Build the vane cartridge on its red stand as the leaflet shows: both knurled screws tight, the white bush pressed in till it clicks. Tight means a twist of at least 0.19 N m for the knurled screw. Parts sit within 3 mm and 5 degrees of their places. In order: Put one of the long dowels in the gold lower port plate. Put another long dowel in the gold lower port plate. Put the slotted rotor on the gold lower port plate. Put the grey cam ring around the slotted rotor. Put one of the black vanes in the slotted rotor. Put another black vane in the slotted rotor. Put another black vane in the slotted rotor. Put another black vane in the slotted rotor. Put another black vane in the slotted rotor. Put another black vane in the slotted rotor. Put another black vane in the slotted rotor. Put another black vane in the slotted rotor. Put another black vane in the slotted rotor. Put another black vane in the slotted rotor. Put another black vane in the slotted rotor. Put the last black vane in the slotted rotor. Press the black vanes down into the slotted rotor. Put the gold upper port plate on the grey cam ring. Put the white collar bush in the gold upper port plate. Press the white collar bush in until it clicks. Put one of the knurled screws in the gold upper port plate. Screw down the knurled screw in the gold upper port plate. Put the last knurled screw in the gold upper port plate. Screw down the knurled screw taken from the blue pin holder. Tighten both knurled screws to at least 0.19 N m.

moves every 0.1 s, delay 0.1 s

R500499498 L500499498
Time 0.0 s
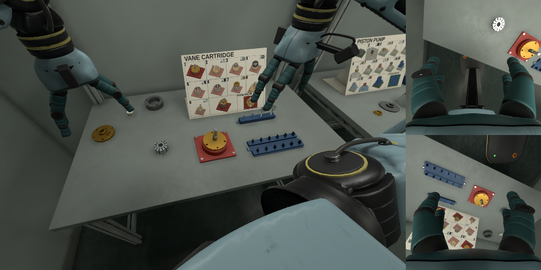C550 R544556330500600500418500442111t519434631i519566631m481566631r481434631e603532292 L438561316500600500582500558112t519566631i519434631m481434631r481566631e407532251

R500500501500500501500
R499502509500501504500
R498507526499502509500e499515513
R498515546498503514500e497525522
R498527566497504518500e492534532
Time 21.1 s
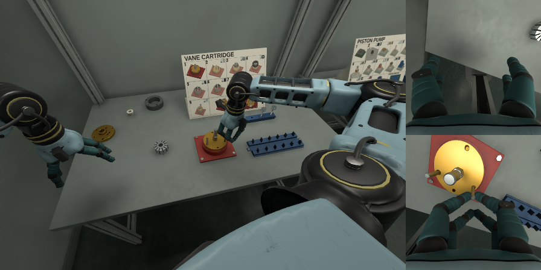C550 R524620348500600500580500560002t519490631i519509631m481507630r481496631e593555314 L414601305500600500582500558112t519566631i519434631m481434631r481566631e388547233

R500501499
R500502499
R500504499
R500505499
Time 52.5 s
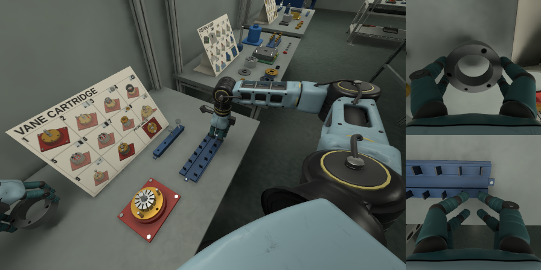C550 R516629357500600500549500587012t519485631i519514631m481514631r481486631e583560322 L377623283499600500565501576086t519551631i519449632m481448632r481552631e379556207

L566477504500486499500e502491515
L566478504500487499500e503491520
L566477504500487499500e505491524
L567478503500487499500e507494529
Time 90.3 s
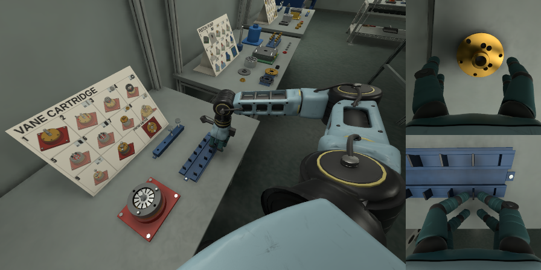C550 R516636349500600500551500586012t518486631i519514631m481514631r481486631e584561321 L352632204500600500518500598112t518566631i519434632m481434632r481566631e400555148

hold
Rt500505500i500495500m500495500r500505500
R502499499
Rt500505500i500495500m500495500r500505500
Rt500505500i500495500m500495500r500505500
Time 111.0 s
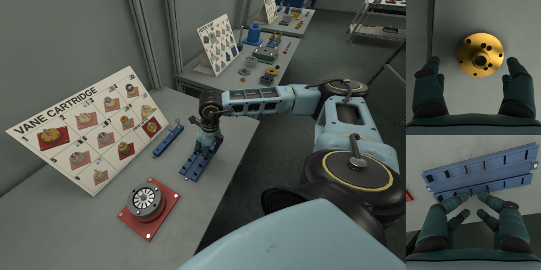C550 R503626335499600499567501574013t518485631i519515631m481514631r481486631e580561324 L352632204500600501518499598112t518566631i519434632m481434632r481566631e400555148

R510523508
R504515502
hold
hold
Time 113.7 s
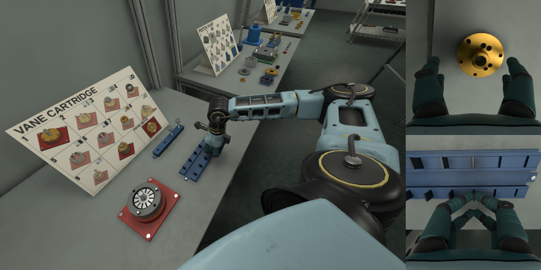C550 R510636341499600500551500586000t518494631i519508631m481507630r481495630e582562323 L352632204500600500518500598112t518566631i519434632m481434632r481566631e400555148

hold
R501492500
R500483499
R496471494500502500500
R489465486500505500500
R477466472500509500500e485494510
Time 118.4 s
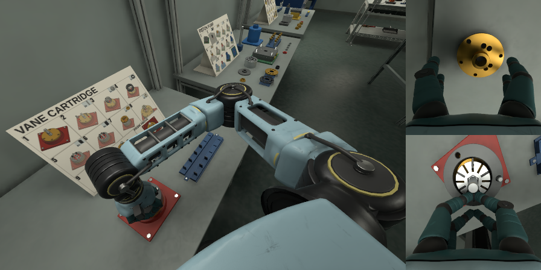C550 R458620282500600500588500548000t518494631i519508631m481507630r481495630e518566329 L352632204500600500518500598112t518566631i519434632m481434632r481566631e401555148

hold
hold
Rt500505498i500493497m500494497r500506497
Rt500499500i500501500m500501500r500501500
Rt500498500i500502500m500502500r500498500
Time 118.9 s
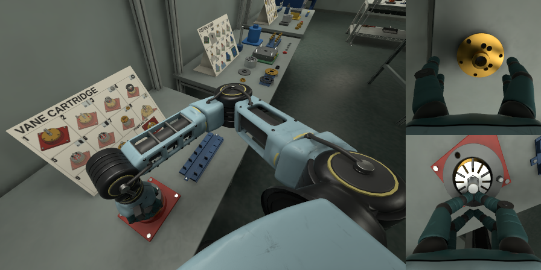C550 R458620282500600500588500548000t518494631i519508631m481507630r481495630e518566329 L352632204500600500518500598112t518566631i519434632m481434632r481566631e401555148

Rt500496500i500504500m500504500r500496500
Rt500492500i500507500m500506500r500492500
Rm500505500
Ri500503499
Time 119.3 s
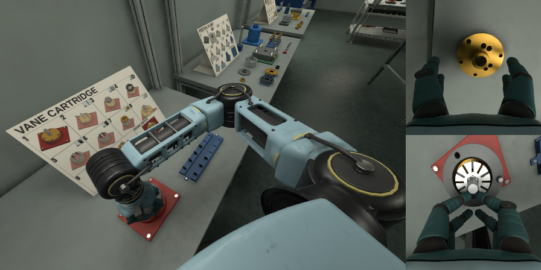C550 R458620282500600501588500548006t518489631i519512631m481511631r481491631e518566329 L352632204500600500518500598112t518566631i519434632m481434632r481566631e401555148

Rt500499499r500497500
R502495499
R502486499t500501500m500501500
R504475504500498500500
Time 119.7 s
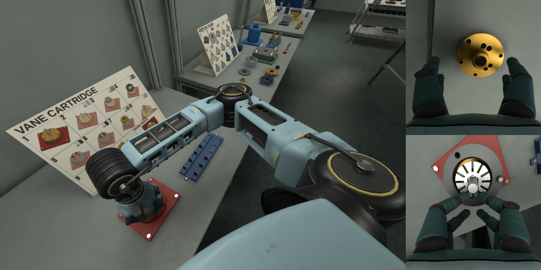C550 R458619282500600501588500548013t518485631i519515631m481514631r481486631e518566329 L352632204500600500518500598112t518566631i519434632m481434632r481566631e401555148

R509466512500496500500
R518471528500492500500
R529486545500489500500
R538503559499487500500
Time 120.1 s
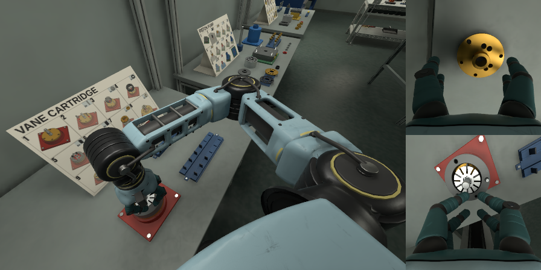C550 R462610287499600501585500553013t518486631i519515631m481515631r481486631e522562332 L352632204500600501518499598112t518566631i519434632m481434632r481566631e401555148

R542514565499486499500
R543520567500486499500
R543523566501486499500
R543523566501486500500
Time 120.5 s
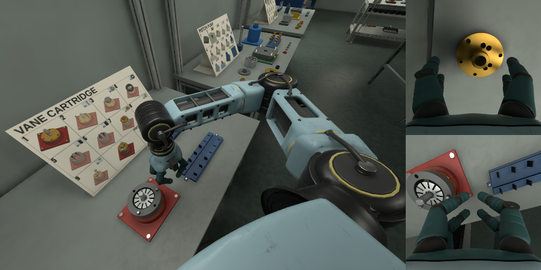C550 R475614309500600499575501566013t518486631i519515631m481515631r481486631e544562335 L352632204500600501518500598112t518566631i519434632m481434632r481566631e401555148

R543523566501485500500
R543523566501485500500
R543523566501486500500
R539525559501487500500
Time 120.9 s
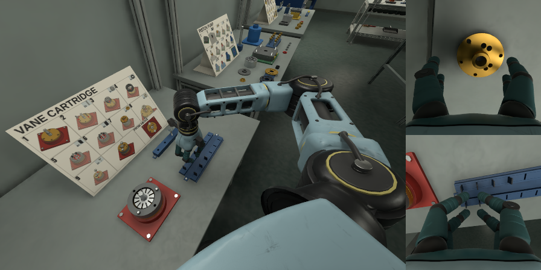C550 R489622331500600499563501578013t518486631i519515631m481515631r481486631e564562332 L352632204500600501518499598112t518566631i519434632m481434632r481566631e400555148

R532528549501488500500
R521529533501491500500
R511527518
R505521507
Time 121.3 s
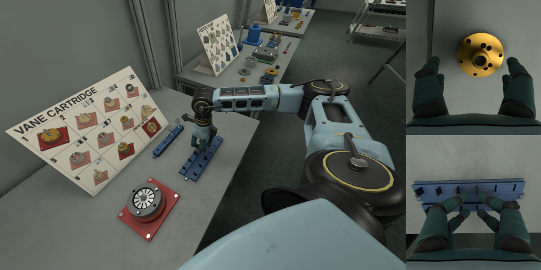C550 R498630346500600499553501585013t518486631i519515631m481515631r481486631e572563328 L352632204500600500518500598112t518566631i519434632m481434632r481566631e400555148

hold
hold
R500500499500500500500
hold
R500500500
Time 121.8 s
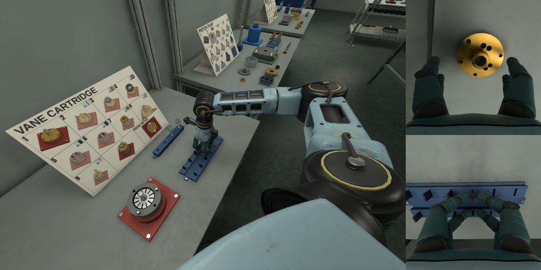C550 R500636348500600500551500586013t518486631i519515631m481515631r481486631e572564328 L352632204500600500518500598112t518566631i519434632m481434632r481566631e400555148

R501500500
hold
hold
Rt500506499i500496500m500496500r500504500
R500499500t500506499
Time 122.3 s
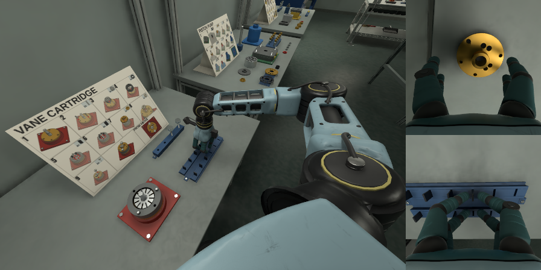C550 R500636348500600500551500586013t518486631i519515631m481515631r481486631e572564328 L352632204500600500518500598112t518566631i519434632m481434632r481566631e400555148

Rt500505500m500496500r500504500
Rt500504500i500496500m500496500r500505500
Rt500504500m500496500
Rt500504500i500496500m500496500r500504500
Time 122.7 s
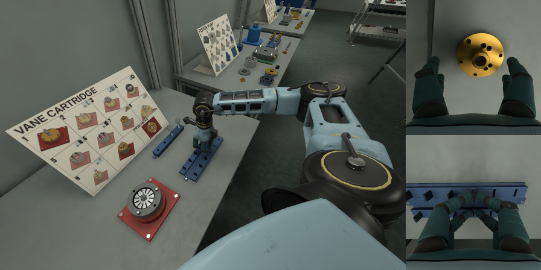C550 R499636348500600500551500586003t518492631i519511631m481510631r481490631e572564328 L352632204500600500518500598112t518566631i519434632m481434632r481566631e400555148

Rt500499500i500501500m500496500r500505500
Rt500501500i500499500m500499500r500501500
Rt500504498i500494498m500495498r500505498
Rt500508497i500489496m500490495r500510495
Rt500509496i500487494m500488494r500512494
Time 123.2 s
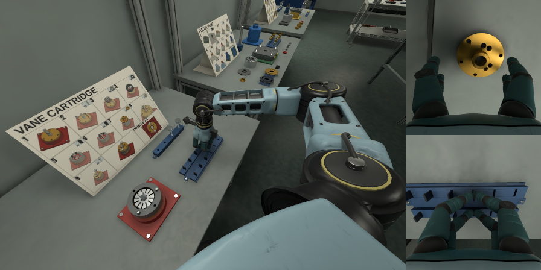C550 R499636348500600500551500586001t518493631i519510631m481508631r481493631e572564328 L352632204500600500518500598112t518566631i519434632m481434632r481566631e400555148

hold
Rt500509496
hold
hold
R501492500
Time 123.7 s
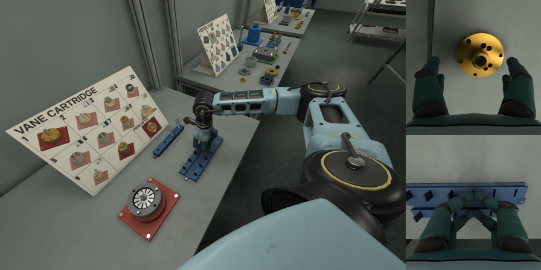C550 R499636348500600500551500586000t518494631i519509631m481506630r481495630e572564328 L352632204500600500518500598112t518566631i519434632m481434632r481566631e400555148

R500482499
R497471493500497500500e502489501
R492465484500494500500e497488503
R482466468500490500500
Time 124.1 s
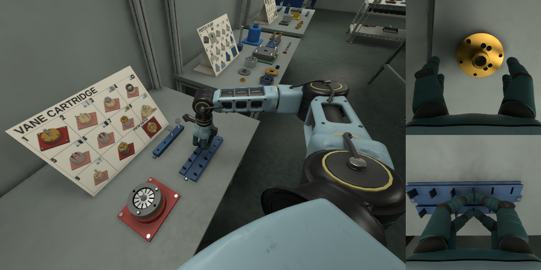C550 R499631347500600500551500586000t518494631i519509631m481506630r481495630e572563328 L352632203500600500518500598112t518566631i519434632m481434632r481566631e400555148

R473471454500487500500
R466475443500485500500
R463478439500484500500
R462478437500484500500
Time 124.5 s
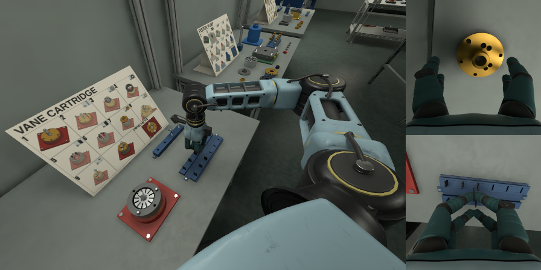C550 R491620334500600500539500592000t518495631i519509631m481506630r481495630e567560331 L352632204500600500518500598112t518566631i519434632m481434632r481566631e400555148

R463478437499484500500
R463478437499485500500e444494509
R463478437499485500500e438492505
R464479438499485500500e435492500
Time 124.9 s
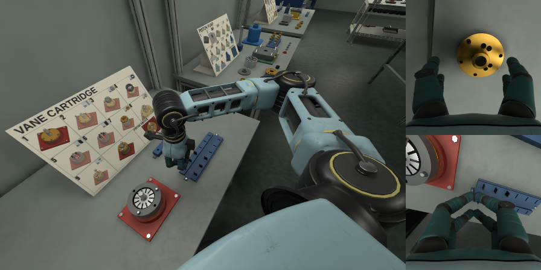C550 R478613314500600501521499598000t518495631i519509631m481506630r481495630e551560335 L352632204500600500518500598112t518566631i519434632m481434632r481566631e401555148

R466483441499486500500
R474499454499488500500
R483517470499492501500
R493526485
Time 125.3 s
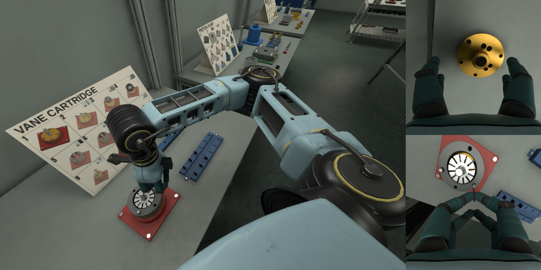C550 R466607294500600501505499600000t518495631i519509631m481506630r481495630e531558334 L352632204500600500518500598112t518566631i519434632m481434632r481566631e401555148

R498524494500498501500
R501515499
hold
hold
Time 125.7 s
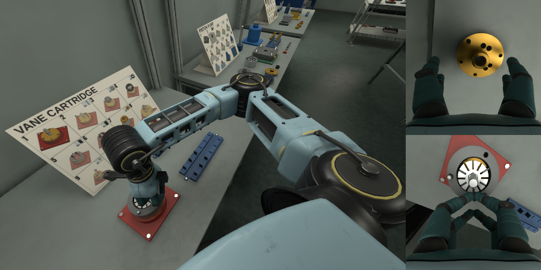C550 R464615290500600500501500600000t518495631i519509631m481506630r481495630e527561333 L352632204500600500518500598112t518566631i519434632m481434632r481566631e401555148

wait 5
R501500499
hold
hold
hold
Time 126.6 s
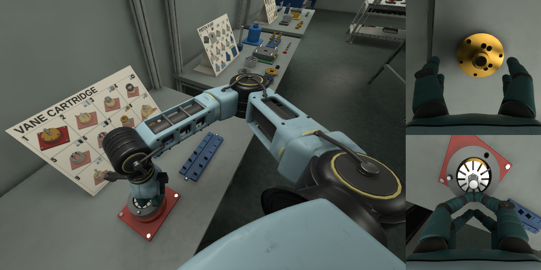C550 R464616290500600500501500600000t518495631i519509631m481506630r481495630e527562333 L352632204500600500518500598112t518566631i519434632m481434632r481566631e401555148

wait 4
R501500500500501500500
R501501500
R501503500
R501505500
R502505500
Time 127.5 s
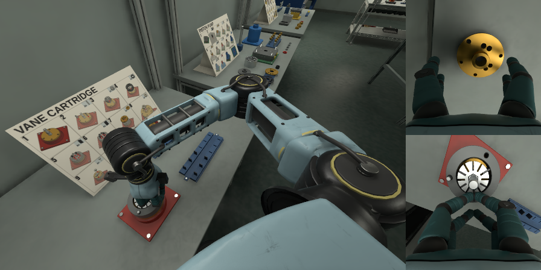C550 R463616290500600500502500600000t518495631i519509631m481506630r481495630e527562333 L352632204500600500518500598112t518566631i519434632m481434632r481566631e401555148

R502505500
R502505500
R501506499
R501506499
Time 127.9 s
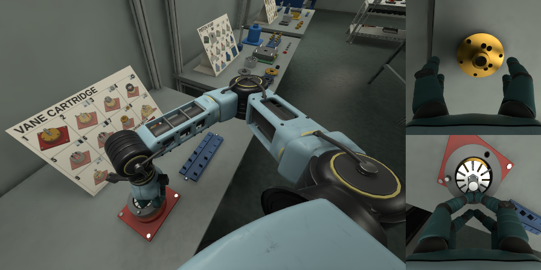C550 R464618290500600500502500600000t518495631i519509631m481506630r481495630e527563333 L352632204500600500518500598112t518566631i519434632m481434632r481566631e401555148

hold
R501502500
hold
hold
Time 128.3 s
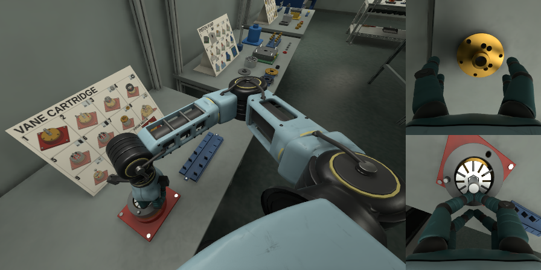C550 R464620290500600500502500600000t518495631i519509631m481506630r481495630e527564333 L352632204500600500518500598112t518566631i519434632m481434632r481566631e401555148

hold
Rt500504498i500494497m500494497r500506497
Rt500499500i500499500m500501500r500501500
Rt500498500i500502500m500502500r500498500
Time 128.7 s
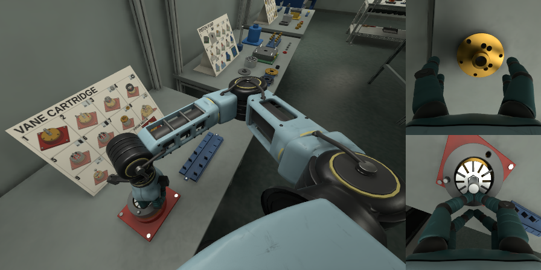C550 R463620290500600500502500600000t518494631i519509631m481506630r481495630e527564333 L352632204500600500518500598112t518566631i519434632m481434632r481566631e401555148

Rt500496500i500504500m500504500r500496500
Rt500493500i500507500m500505500r500493500
Rt500493500i500507500m500505500r500493500
Ri500502500
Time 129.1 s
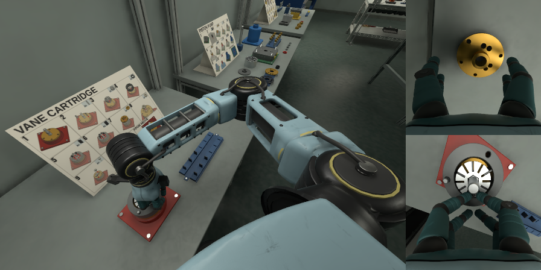C550 R463620290500600500502500600009t518488631i519514631m481511631r481490631e527564333 L352632204500600500518500598112t518566631i519434632m481434632r481566631e401555148

Rt500498500m500503500
R502495500
R502487500
R505478503500502501500
